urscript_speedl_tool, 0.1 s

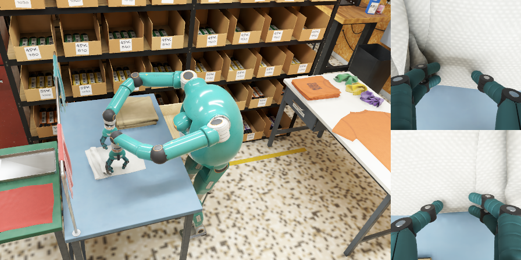R -379 1456 1492, -3 100 -1, -93 -3 -37, 40, tips 0 -29 145, 12 28 146, -12 28 146. L -305 1457 1311, -3 100 -3, 93 4 36, 48, tips 0 33 146, 12 -32 147, -12 -32 147. Base. Camera 2279, 6 65 76, 100 -10 0

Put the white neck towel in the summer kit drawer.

speedl(in_tool([0.000, 0.000, 0.000, 0.00, 0.00, 0.00]), a=5) # right
rq_move(174) # right
set_thumb([0.000, 0.000, 0.000]) # right
set_index([0.000, 0.000, 0.000]) # right
set_middle([0.000, 0.000, 0.000]) # right
speedl(in_tool([0.000, 0.000, 0.000, 0.00, 0.00, 0.00]), a=5) # left
rq_move(171) # left
set_thumb([0.000, -0.002, -0.010]) # left
set_index([0.000, -0.007, -0.010]) # left
set_middle([0.000, -0.007, -0.010]) # left
set_base([0.000, 0.000, 0.00])
